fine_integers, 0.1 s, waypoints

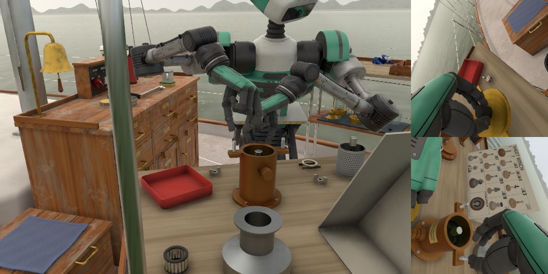R 604 -161 1062, 30 -7 -95, 36 93 5, 21, tips 15 29 125, 23 65 125, 6 65 125, -10 40 66, -21 39 60. L 474 -95 970, 33 -5 -94, -1 100 -6, 15, tips 15 -32 124, 23 -61 126, 6 -63 125, -10 -42 56, -22 -41 51. Base. Camera 1340 -216 1309, -94 -3 -35, -3 100 -1
60401,-16125,106203,5246,27854,-140,2106,1482,2884,12473,2335,6487,12511,614,6493,12541,-1002,4013,6600,-2148,3891,5981,47426,-9461,97019,-257,27996,-806,1528,1534,-3155,12404,2341,-6107,12598,585,-6259,12497,-992,-4208,5610,-2178,-4150,5094,0,0,0

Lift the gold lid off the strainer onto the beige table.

60133,-12832,106086,5253,27844,-117,2098,1519,2886,12387,2338,6506,12516,612,6486,12483,-1007,3984,6597,-2119,3890,6009,46784,-9258,92526,-245,28012,-810,35,1746,-5308,11611,2126,-4800,12154,558,-5287,12085,-949,-4092,5711,-2140,-4152,5080,20,7,6
